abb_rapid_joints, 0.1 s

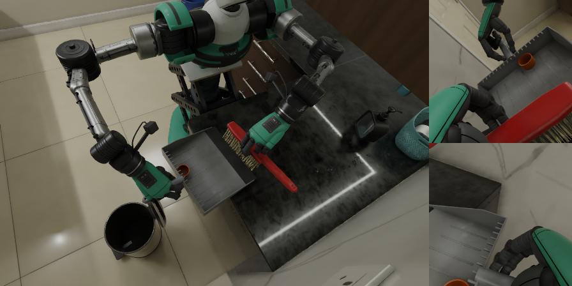R joints 117 92 -101 97 119 -57 -2, 510 -401 931, -6 46 -89, 99 14 0, 16, tips 16 31 124, 23 62 126, 7 62 125, -10 43 56, -22 42 50. L joints 103 8 -73 74 96 -67 -17, 530 -157 995, 3 -6 -100, -14 99 -6, 30, tips 16 -23 125, 23 -68 125, 6 -68 125, -10 -43 56, -22 -42 51. Torso joints 171. Camera 735 -469 1573, -39 32 -86, 48 87 11
T_ROB_R: MoveAbsJ [116.6,92.2,-100.8,96.7,118.7,-57.2,-2.3], vmax, fine, tool0;
T_ROB_R: g_MoveTo 16.2;
T_ROB_R: Set_thumb [15.6,30.6,124.1];
T_ROB_R: Set_index [23.3,62.0,125.6];
T_ROB_R: Set_middle [6.8,61.6,125.4];
T_ROB_R: Set_ring [-10.1,43.3,55.7];
T_ROB_R: Set_little [-21.9,42.0,50.5];
T_ROB_L: MoveAbsJ [103.4,8.1,-73.2,74.0,96.4,-67.3,-17.2], vmax, fine, tool0;
T_ROB_L: g_MoveTo 30.1;
T_ROB_L: Set_thumb [15.9,-22.6,124.5];
T_ROB_L: Set_index [23.3,-67.7,125.1];
T_ROB_L: Set_middle [5.6,-67.6,125.0];
T_ROB_L: Set_ring [-10.3,-42.9,55.8];
T_ROB_L: Set_little [-21.8,-41.8,50.6];
Set_torso [170.6];

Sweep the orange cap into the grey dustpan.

T_ROB_R: MoveAbsJ [116.4,92.0,-100.9,95.6,121.2,-57.4,-3.3], vmax, fine, tool0;
T_ROB_R: g_MoveTo 1.5;
T_ROB_R: Set_thumb [18.4,56.9,113.7];
T_ROB_R: Set_index [21.3,47.2,120.3];
T_ROB_R: Set_middle [5.7,48.1,119.3];
T_ROB_R: Set_ring [-10.2,43.6,55.5];
T_ROB_R: Set_little [-21.7,42.0,50.6];
T_ROB_L: MoveAbsJ [103.7,8.8,-72.7,74.6,96.7,-68.1,-17.1], vmax, fine, tool0;
T_ROB_L: g_MoveTo 14.8;
T_ROB_L: Set_thumb [17.3,-52.5,114.5];
T_ROB_L: Set_index [21.5,-53.3,121.1];
T_ROB_L: Set_middle [5.3,-53.0,119.1];
T_ROB_L: Set_ring [-10.5,-43.2,55.5];
T_ROB_L: Set_little [-21.2,-40.9,51.1];
